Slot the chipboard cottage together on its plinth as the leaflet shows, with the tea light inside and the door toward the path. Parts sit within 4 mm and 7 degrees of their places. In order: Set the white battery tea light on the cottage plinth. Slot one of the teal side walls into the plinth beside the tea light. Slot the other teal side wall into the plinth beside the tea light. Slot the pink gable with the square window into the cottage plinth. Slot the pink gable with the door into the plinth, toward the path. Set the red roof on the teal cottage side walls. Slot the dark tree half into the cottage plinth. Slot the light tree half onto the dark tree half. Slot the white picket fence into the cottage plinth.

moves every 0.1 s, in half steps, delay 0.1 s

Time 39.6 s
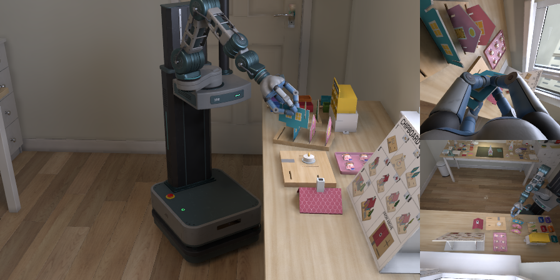C525 R575678690565558451490442419003t500490656i511500656m500511656r488500656e494596766

R521512435499460498500
R521518435500458497500
R520522434502460499500
R519528439500462500500
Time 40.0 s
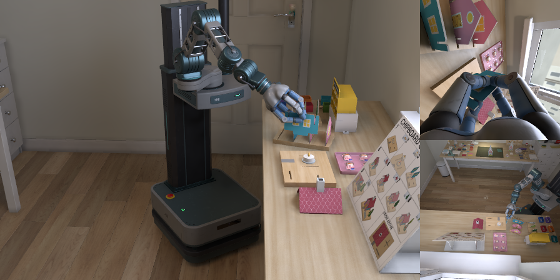C525 R580681677576558471513442420003t500490656i511500656m500511656r488500656e495607748

R518536448500464500500
R512542458500472500500
R507544471499480498500
R506538485499486498500
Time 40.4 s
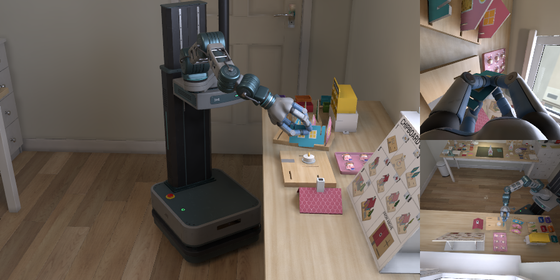C525 R583688667581558490532442425003t500490656i511500656m500511656r488500656e499625729

R502530493
R500520497
R500510500
R502506499
